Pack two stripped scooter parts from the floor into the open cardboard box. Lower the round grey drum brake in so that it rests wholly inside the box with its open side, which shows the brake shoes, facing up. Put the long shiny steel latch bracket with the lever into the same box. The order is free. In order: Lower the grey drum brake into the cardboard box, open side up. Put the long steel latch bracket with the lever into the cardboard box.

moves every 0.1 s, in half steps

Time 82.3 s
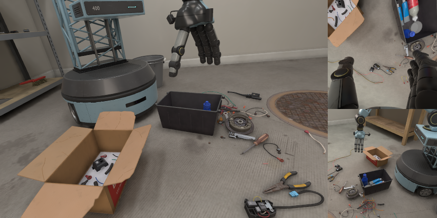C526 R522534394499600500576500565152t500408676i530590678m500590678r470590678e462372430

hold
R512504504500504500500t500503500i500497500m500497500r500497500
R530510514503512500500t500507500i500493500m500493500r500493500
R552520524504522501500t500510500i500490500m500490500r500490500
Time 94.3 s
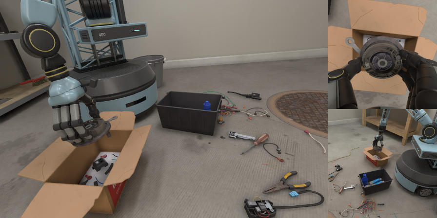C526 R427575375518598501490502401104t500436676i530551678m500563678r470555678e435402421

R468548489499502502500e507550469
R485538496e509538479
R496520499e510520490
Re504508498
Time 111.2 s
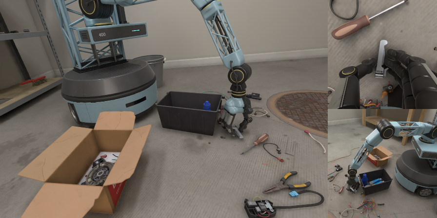C526 R579628429501600493401500489019t500474676i530520678m500516679r470528679e528462474

Rt500512496i500493498m500496498r500493498
Rt500515495i500492498m500493497r500491498
Rr500492498
Rm500493497r500491498
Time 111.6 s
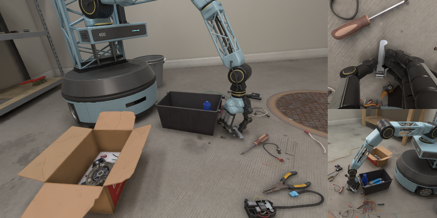C526 R579628429501600493401500489016t500476676i530517678m500516678r470528678e528462474

hold
hold
R503490500
R504476498
R508456496
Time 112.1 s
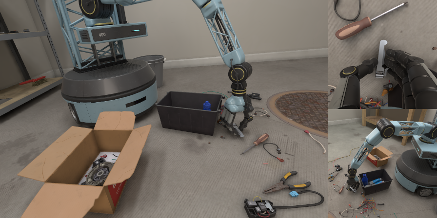C526 R580625429501600493401500489016t500476676i530517678m500516678r470527678e528461475

R511440496
R515422494
R519404492
R520388491
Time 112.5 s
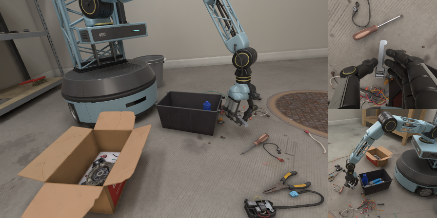C526 R583608427501600493401501489016t500476676i530517678m500516678r470527678e527449477

R520378491
R510372485500502500500
R490376477502504501500e468408498
R456392462502506501500
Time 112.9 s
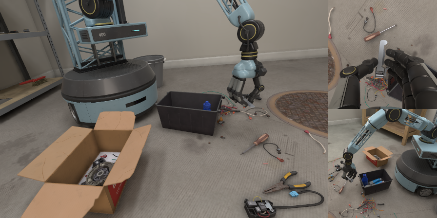C526 R583583424502600493400501491016t500476676i530517678m500516678r470527678e523430479

R425418449504508501500
R398450445504512501500
R385476442504514501500
R378494444504514501500
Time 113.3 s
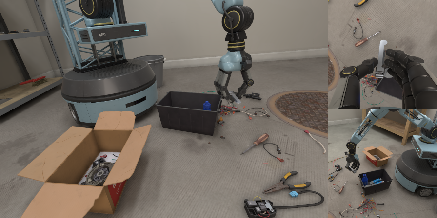C526 R562574413501600495400501500016t500476676i530517678m500516678r470527678e513416471

R377498442506516502500
R378498444506516502500
R379498446506518502500e444476439
R378500447504518501500e441478439
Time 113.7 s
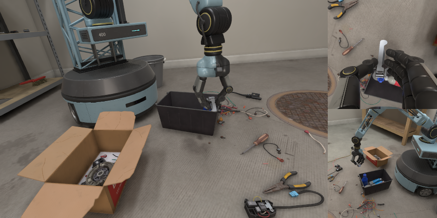C526 R538574402500600499401500512016t500476676i530517678m500516678r470527678e502410459

R377500449504518501500e440482441
R375500450505520504500e439484445
R375500450505520504500e439488445
R376500453506518502500e439490448
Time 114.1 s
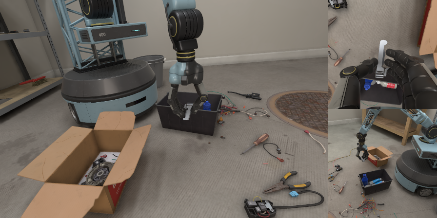C526 R512574392499600502403499525016t500476676i530517678m500516678r470527678e489406447

R376498453506518502500e437490451
R374500455506518502500
R373500456503518503500
R371500459503518503500
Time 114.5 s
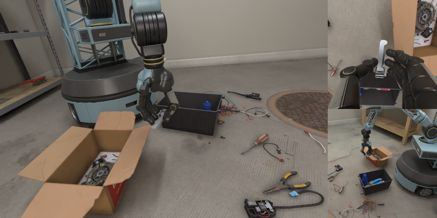C526 R486574383498600505407497537016t500476676i530517678m500516678r470527678e476404437

R372500461505516504500
R372500461505514504500
R373500463503514503500
R371500462502512501500
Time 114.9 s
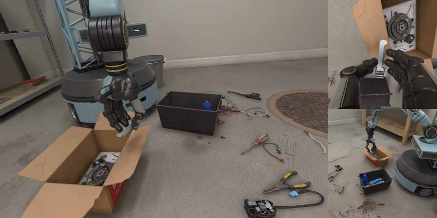C526 R460574375498600508412494546016t500476676i530517678m500516678r470527678e462404429

R373502463502510501500e421504461
R378506466502506501500
R387514468502504501500
R408524474
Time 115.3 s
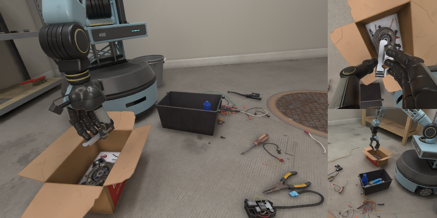C526 R436576369498600509414493550016t500476676i530517678m500516678r470527678e447406421

R430534479
R456538487
R478538492
R493522497
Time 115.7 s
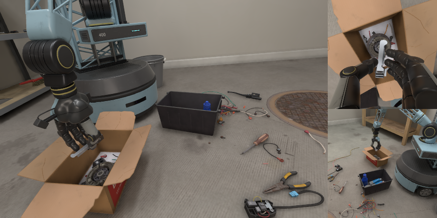C526 R428584366497600510414493550016t500476676i530517678m500516678r470527678e441413416

hold
R500498500
hold
hold
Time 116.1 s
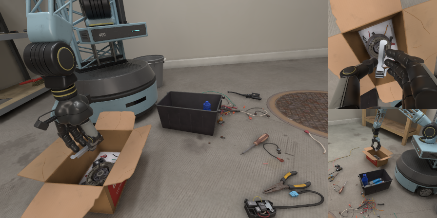C526 R428584366497600509414493550016t500476676i530517678m500516678r470527678e441414415

Re512502502
Ri500493497e527506504
Re539508506
Re543510507
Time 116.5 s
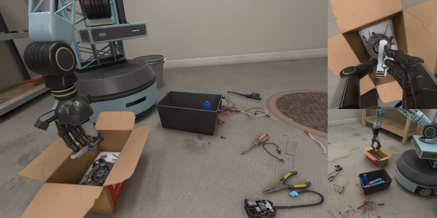C526 R428584366497600509414493550016t500476676i530517678m500516678r470527678e445414416

Re545512508
Re545514508
R500500500e546516509
R501510498498500499500e527516501
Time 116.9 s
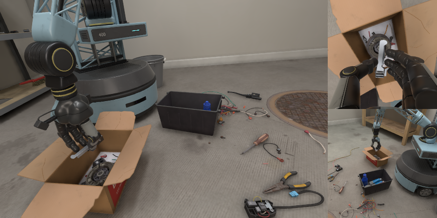C526 R428584366497600509414493550016t500476676i530517678m500516678r470527678e454417417

R504528498495502493500e493516489
R504548498492504488500
R505562497489504486500
R503570497490504487500
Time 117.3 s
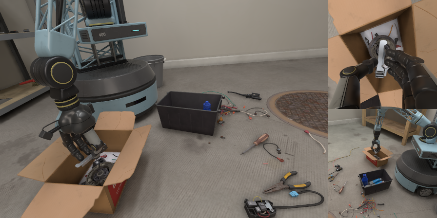C526 R429595365505600503415503552016t500476676i530517677m500516678r470527678e448422413

R500572500494502492500
R497566500
R497556500
R497542500
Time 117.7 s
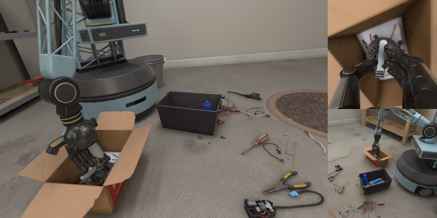C526 R429608366507600502415505552016t500476676i530517677m500516678r470527678e441431407

R497530503
R497516500e497514495
R497508500e500508497
Re500502500
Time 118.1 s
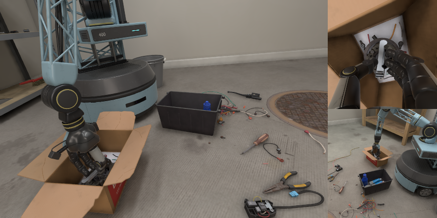C526 R428611366507600502415505552016t500476676i530517677m500516678r470527678e440435406

hold
hold
R500500500
R500504500
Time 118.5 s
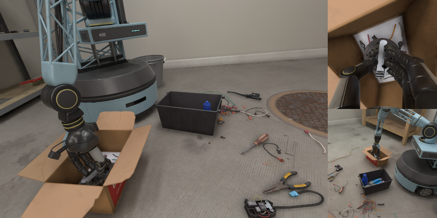C526 R428611366507600501415505552016t500476676i530517677m500516678r470527678e440435406

R500508500
R500510500
R500510500
R500508500
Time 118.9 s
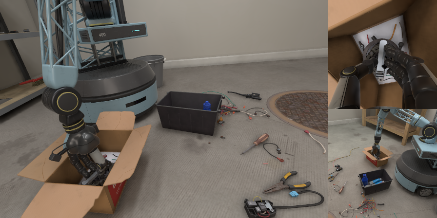C526 R428613366507600501415505552016t500476676i530517677m500516678r470527678e439436405

R500508500
R499510502e507512498
R499510502e508510499
R500510500e504510498
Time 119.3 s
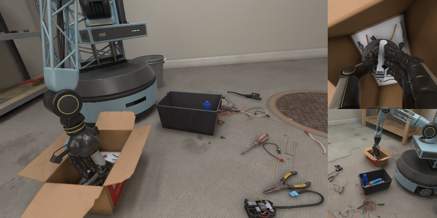C526 R428615366507600501415506552016t500476676i530517677m500516678r470527678e440438405

R500498500
hold
hold
hold
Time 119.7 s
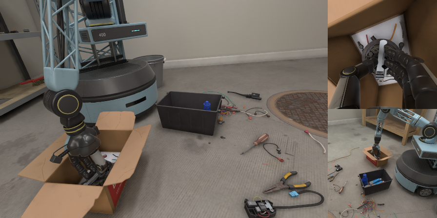C526 R428615366507600501415506552016t500476676i530517677m500516678r470527678e440438405

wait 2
R500500500t500510497i500495499m500495499r500493498
Rt500504499i500498499m500498499r500497499
Rt500499500i500501500m500500499r500501500
Rm500501500
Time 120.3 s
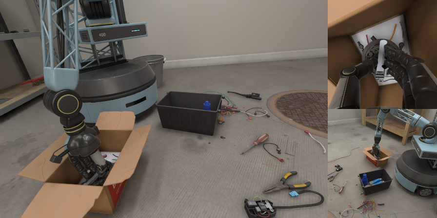C526 R428615366507600501415506552018t500475676i530518678m500517678r470528678e440438405

Rt500499500i500501500m500501500r500501500
Rt500499500m500501500r500501500
Rt500497500i500503500m500503500r500503500
Rt500493500i500508500m500508500r500506500
